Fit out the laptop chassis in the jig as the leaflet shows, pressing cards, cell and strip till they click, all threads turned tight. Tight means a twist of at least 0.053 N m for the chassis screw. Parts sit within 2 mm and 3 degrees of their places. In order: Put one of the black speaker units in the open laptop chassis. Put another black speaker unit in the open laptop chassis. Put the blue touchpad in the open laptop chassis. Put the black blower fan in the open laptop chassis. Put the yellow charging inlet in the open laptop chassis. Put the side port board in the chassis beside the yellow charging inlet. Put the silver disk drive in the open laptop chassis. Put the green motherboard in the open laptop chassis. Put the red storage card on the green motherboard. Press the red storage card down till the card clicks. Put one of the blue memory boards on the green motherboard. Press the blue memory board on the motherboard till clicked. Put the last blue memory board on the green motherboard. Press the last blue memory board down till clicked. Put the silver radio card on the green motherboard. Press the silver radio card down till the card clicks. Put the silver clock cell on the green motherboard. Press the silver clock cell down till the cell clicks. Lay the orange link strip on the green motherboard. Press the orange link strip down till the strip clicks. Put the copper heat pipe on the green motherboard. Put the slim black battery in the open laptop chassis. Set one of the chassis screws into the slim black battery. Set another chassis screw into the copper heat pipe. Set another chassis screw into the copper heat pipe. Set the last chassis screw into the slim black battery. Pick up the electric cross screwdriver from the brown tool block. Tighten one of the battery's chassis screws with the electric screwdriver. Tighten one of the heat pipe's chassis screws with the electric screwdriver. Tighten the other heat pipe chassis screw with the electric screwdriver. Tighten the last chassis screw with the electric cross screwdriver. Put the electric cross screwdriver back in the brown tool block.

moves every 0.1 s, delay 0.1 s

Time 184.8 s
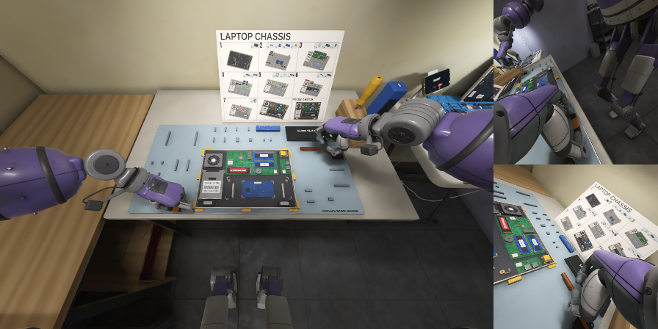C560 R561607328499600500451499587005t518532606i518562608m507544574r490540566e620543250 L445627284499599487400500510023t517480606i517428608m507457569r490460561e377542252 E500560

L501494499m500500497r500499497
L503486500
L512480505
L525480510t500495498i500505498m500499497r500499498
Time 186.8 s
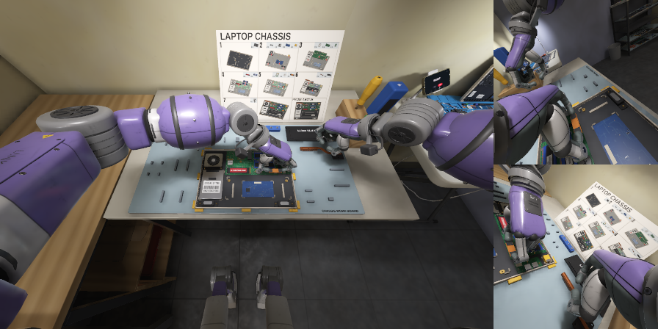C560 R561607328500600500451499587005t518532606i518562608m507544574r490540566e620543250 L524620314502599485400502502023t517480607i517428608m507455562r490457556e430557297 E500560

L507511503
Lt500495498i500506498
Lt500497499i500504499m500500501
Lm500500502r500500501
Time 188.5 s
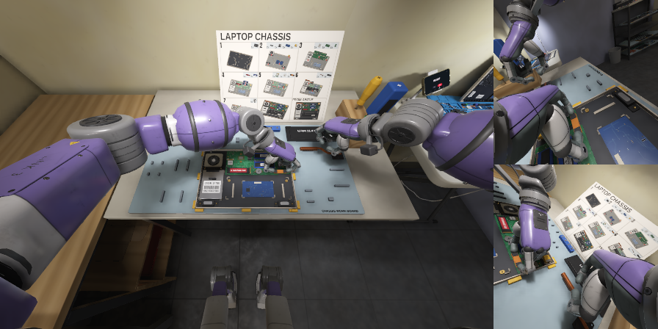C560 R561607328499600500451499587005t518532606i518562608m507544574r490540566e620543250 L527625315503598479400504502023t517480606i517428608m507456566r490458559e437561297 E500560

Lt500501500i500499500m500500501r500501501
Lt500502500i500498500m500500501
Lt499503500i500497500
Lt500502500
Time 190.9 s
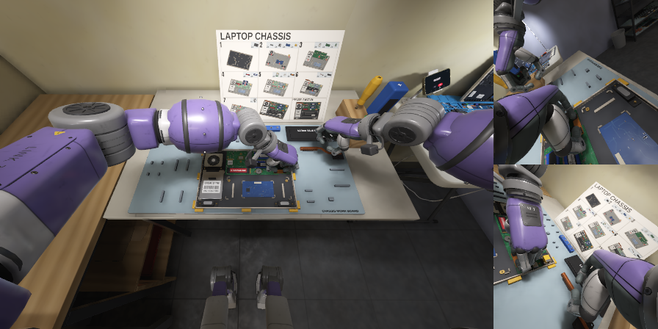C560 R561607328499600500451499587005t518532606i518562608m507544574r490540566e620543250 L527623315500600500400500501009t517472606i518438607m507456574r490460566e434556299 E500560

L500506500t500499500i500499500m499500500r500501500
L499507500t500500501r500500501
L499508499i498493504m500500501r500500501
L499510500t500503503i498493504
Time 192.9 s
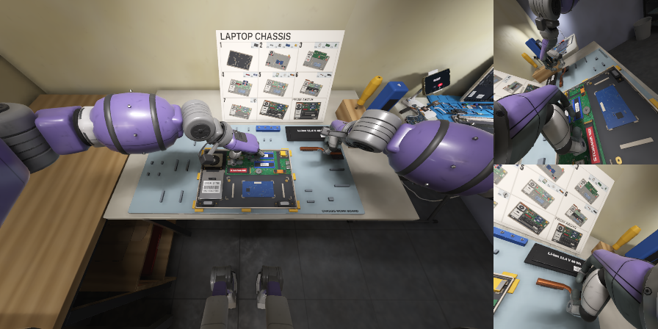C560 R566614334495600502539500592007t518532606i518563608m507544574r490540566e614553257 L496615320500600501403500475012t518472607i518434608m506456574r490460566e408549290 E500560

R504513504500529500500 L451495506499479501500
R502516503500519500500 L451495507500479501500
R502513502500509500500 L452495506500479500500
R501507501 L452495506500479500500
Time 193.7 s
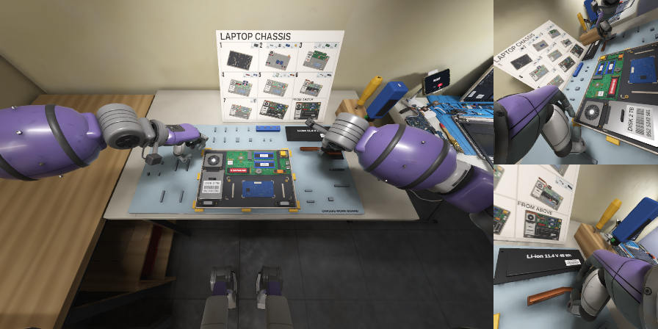C560 R568620336495600505570500572007t518531606i518563608m507544574r490540566e606563262 L455611325501600500433501425011t518472606i517434608m506456574r490460566e383542265 E500560

L449494507500487501500
L448495507500490500500
L455495506500493500500
L464496505
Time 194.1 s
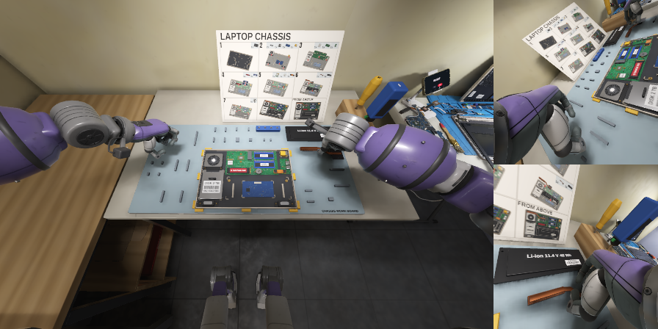C560 R568620336495600504570500572007t518531606i518563608m507544574r490540566e606563262 L433608328501600500448500415011t518472606i517434608m506456574r490460566e377537253 E500560

L480497503
R500501500 L492499502
hold
L500501500500499500500
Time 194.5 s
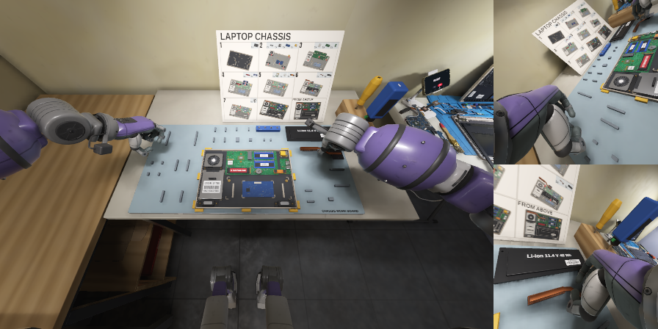C560 R568621336495600504570500572007t518531606i518563608m507544574r490540566e606563262 L426607329500600500449500414011t518472606i517434608m506456574r490460566e376535249 E500560

hold
hold
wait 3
R500499500
hold
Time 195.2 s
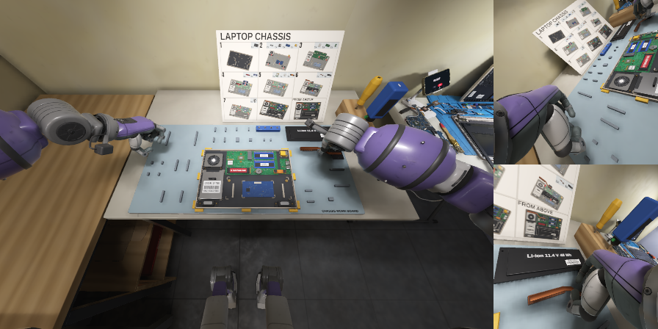C560 R568621336495600504570500572007t518531606i518563608m507544574r490540566e606563262 L426607329500600500450500414011t518472606i517434608m506456574r490460566e376535249 E500560

hold
hold
R501505500
R501509500
R501510500
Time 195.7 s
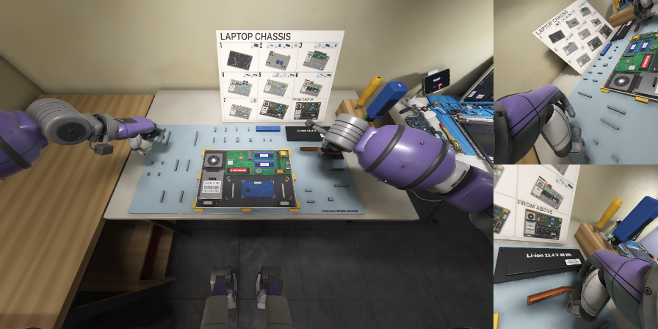C560 R568622336495600504570500572007t518531606i518563608m507544574r490540566e606563262 L426607329500600500450500414011t518472606i517434608m506456574r490460566e376535249 E500560

R501508500
hold
hold
hold
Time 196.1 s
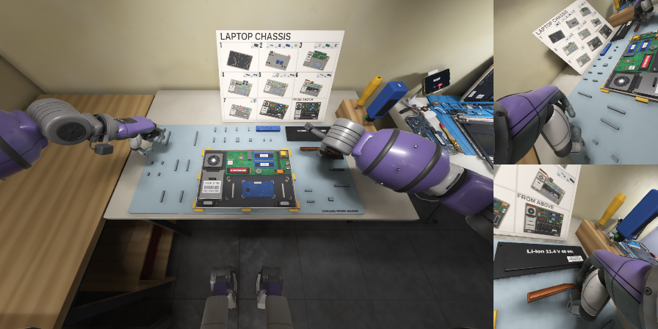C560 R568624336495600504570500572007t518531606i518563608m507544574r490540566e606565262 L426607329500600500450500414011t518472606i517434608m506456574r490460566e376535249 E500560

R500500500t500505500i501495500
hold
Ri501495500
Rt500497500i500495500
Ri500495500
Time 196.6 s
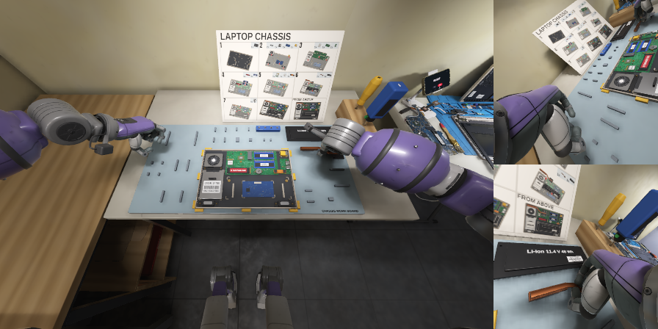C560 R568624336495600504570500572000t518536606i519558608m507544574r490540566e606565262 L426607329500600500450500414011t518472606i517434608m506456574r490460566e376535249 E500560

Ri500497500
Rt500502499i500499498
Rt501506498i501497497m500500497r500500497
Rt500508497i501495496
Rm500500497r500500497
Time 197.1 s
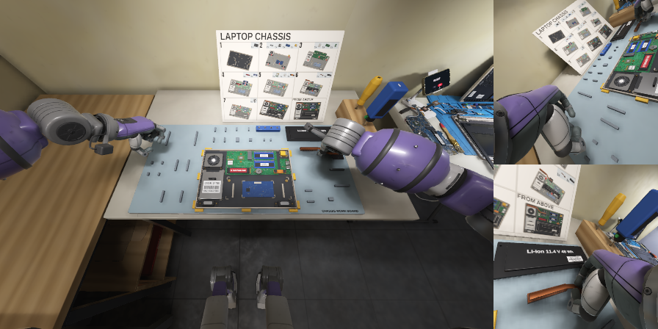C560 R568624336495600504570500572000t518534606i519554607m507544574r490540565e606565262 L426607329500600500450500414011t518472606i517434608m506456574r490460566e376535249 E500560

Rt500504499i501496499m500500497r500500497
Rm500500497r500500497
Rt500504499i501495498m500500497
Rt500502500i500497499m500500497r500501498
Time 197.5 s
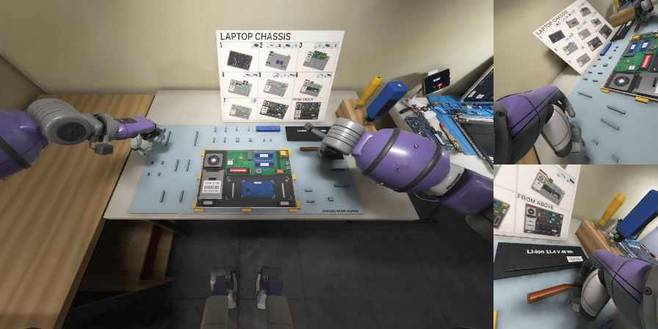C560 R568624336495600505570500572000t518536605i520554607m507544569r490540561e606565262 L426607329500600500450500414011t518472606i517434608m506456574r490460566e376535249 E500560

hold
R500499500
R500494500
R500489500t500504499i501496498m500500501r500500501
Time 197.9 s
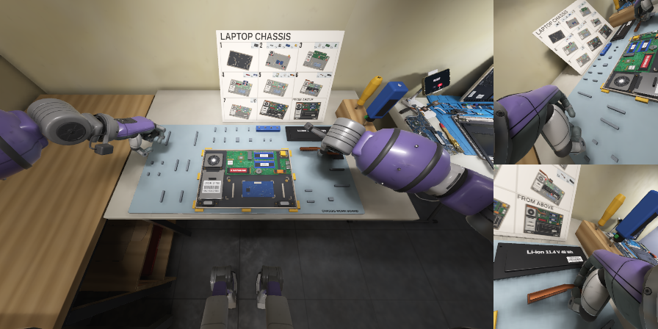C560 R568624336495600504570500572000t518535606i519554608m507544567r490541559e606565262 L426608329500600500450500414011t518472606i517434608m506456574r490460566e376535249 E500560

R500485500t500505498i501495497r500501500e502493504
R500488500t500506497i501494497m499500500e502493504
R500493500t501507497m500500498r500501499
R500497500t501508496i501493496r500500498
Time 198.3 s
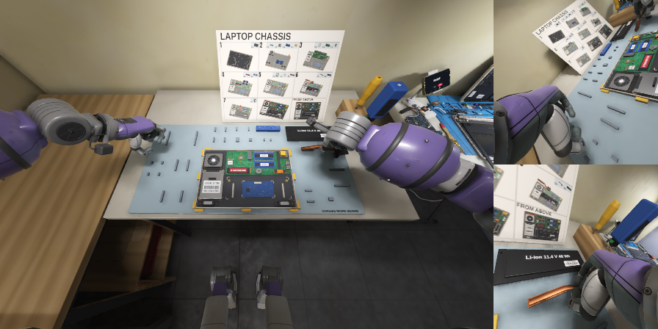C560 R568619336495600504570500572000t518535607i519553608m507544567r490542559e607562263 L426607329500600500450500414011t518472606i517434608m506456574r490460566e376535249 E500560

Rm500500498r500501498
Rt501509495m500501498
hold
Rm500501498r500500499
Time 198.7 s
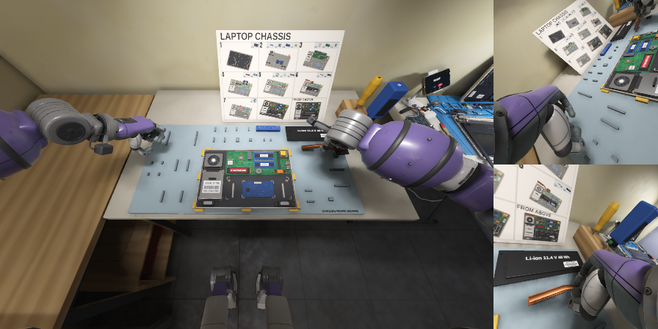C560 R568618336495600504570500572000t518535607i519553608m507545564r490543557e607562263 L426607329500600500450500414011t518472606i517434608m506456574r490460566e376535249 E500560

R499496500
R497490500
R488487500
R474489499
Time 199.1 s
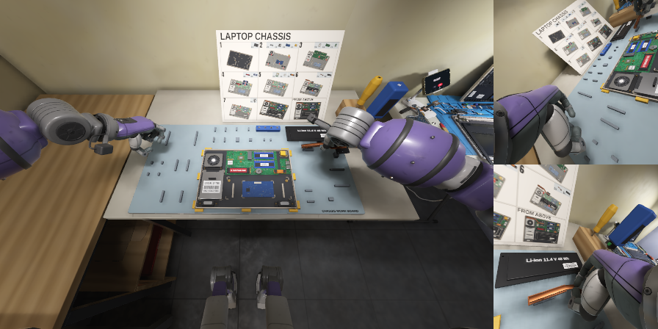C560 R568616336495600505570500572000t518536607i519553608m507545563r490543556e607561263 L426607329500600500450500414011t518472606i517434608m506456574r490460566e376535249 E500560

R459493499500500501500 L500500500
R451497499500501502500
R449499498500500502500e469515523
R448500498500500503500e467513522
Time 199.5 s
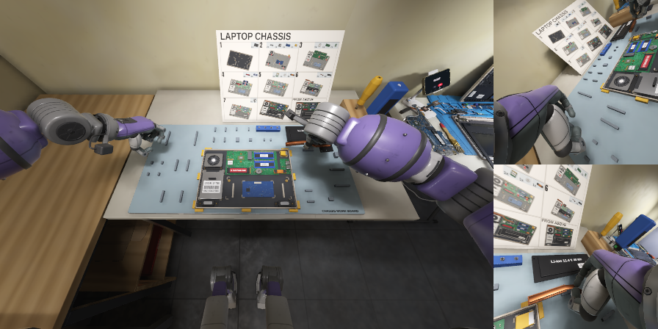C560 R550613336493600505570501571000t518536607i519553608m507545563r490543556e599566270 L426607329500600500450500414011t518472606i517434608m506456574r490460566e376535249 E500560

R447500499500500504500e465513520
R449500498500500505500e464513517 L500500500
R448500498500500505500e463512516
R449500498500500505500e462511515
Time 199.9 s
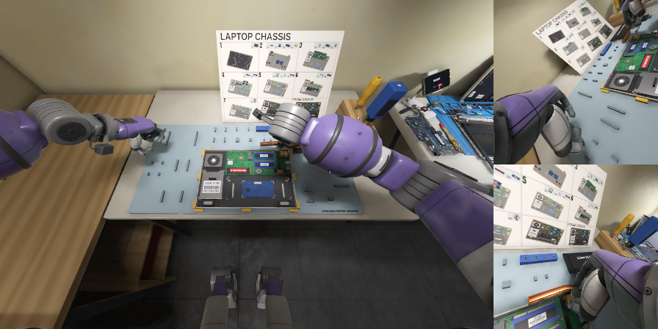C560 R528613335488599505570505571000t518536607i519553608m507545563r490543556e585572278 L426608329500600500450500414011t518472606i517434608m506456574r490460566e376535249 E500560

R448500498500500505500e460509513
R448500498501500504500e459507511
R448500499501500504500e458505510
R448501498500500504500e457504508
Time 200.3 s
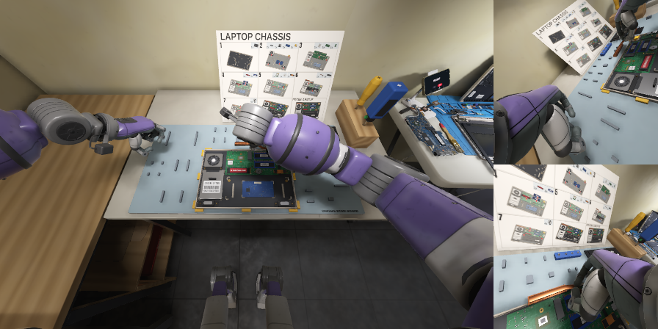C560 R506613334482598505570509571000t518536607i519553608m507545563r490543556e568576284 L426607329500600500450500414011t518472606i517434608m506456574r490460566e376535249 E500560

R449504498500500503500e457503506
R453510498501500502500e459503503
R464515499
R479518499
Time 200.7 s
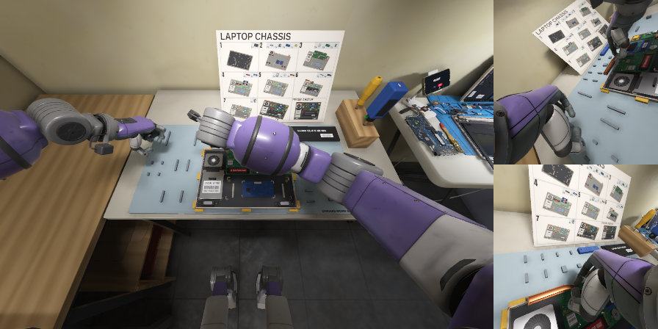C560 R486616334478597506569511571000t518536607i519553608m507545563r490543556e550577287 L426607329500600500450500414011t518472606i517434608m506456574r490460566e376535249 E500560

R493516500500500501500
R499510500
hold
hold
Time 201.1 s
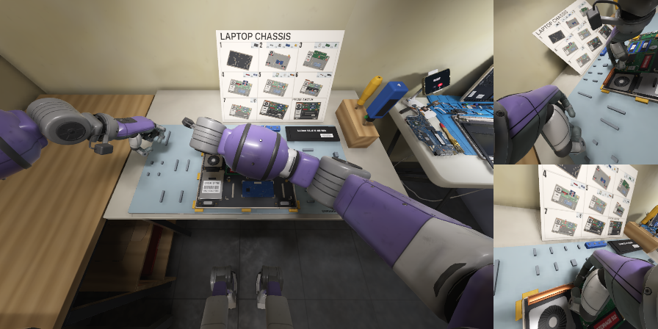C560 R482622334478597506569512571000t518536607i519553608m507545563r490543556e545579285 L426607329500600500450500414011t518472606i517434608m506456574r490460566e375535249 E500560

hold
hold
R501502500498499500500
R501503499496498500500
R501503499496499500500
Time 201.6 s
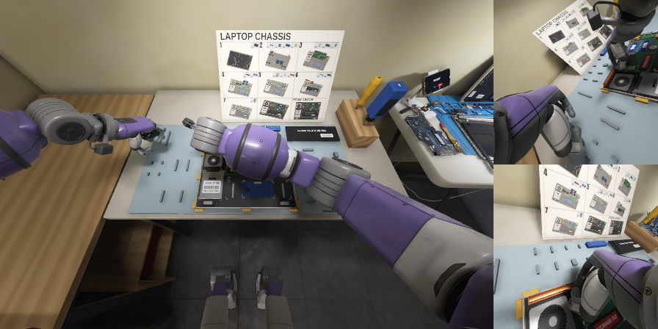C560 R483622334478597504569513572000t518536607i519553608m507545563r490543556e545579285 L426607329500600500450500414011t518472606i517434608m506456574r490460566e376535249 E500560

hold
hold
R500500500
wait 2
R499500500501500499500
hold
